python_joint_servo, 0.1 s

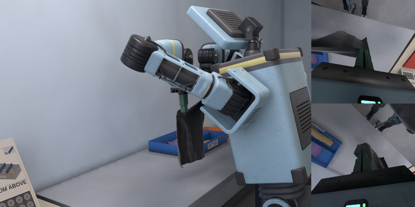R joints 128 23 -86 126 -63 88 -129, 268 -50 318, 0 -1 -100, -79 61 0, 2. L joints 141 43 -100 135 -58 82 -93, 270 150 318, -1 -2 -100, 1 100 -2, 3. Torso joints 496. Base. Camera -451 1272 534, 60 -78 -14, -79 -60 -5
right.servo_j([2.231, 0.401, -1.500, 2.192, -1.104, 1.537, -2.259])
right.gripper.move(0.002)
left.servo_j([2.464, 0.757, -1.742, 2.358, -1.013, 1.438, -1.625])
left.gripper.move(0.003)
torso.move(0.496)
base.move(0.000, 0.000, 0.000)

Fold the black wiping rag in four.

right.servo_j([2.230, 0.406, -1.501, 2.194, -1.109, 1.535, -2.258])
right.gripper.move(0.000)
left.servo_j([2.464, 0.754, -1.744, 2.353, -1.013, 1.444, -1.627])
left.gripper.move(0.006)
